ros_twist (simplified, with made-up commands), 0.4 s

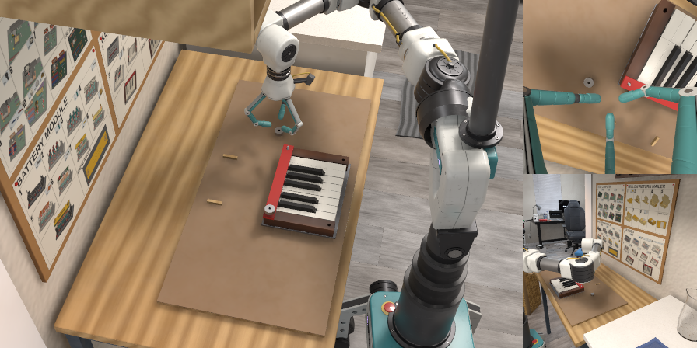R 431 -299 88, 1 1 -100, 31 95 1, 33, tips 0 -23 168, 20 12 168, -20 11 168. Base. Camera 419 1043 1513, 3 -64 -77, -100 -3 -1

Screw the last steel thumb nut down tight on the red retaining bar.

twist: {linear: {x: -0.006, y: -0.096, z: -0.088}, angular: {x: 0.00, y: 0.00, z: -0.11}}
gripper: {position: 0.033}
thumb: {thumb_x: 0.000, thumb_y: 0.000, thumb_z: 0.000}
index: {index_x: 0.000, index_y: 0.000, index_z: 0.000}
middle: {middle_x: 0.000, middle_y: 0.000, middle_z: 0.000}
cmd_vel: {linear: {x: 0.000, y: 0.000}, angular: {z: 0.000}}
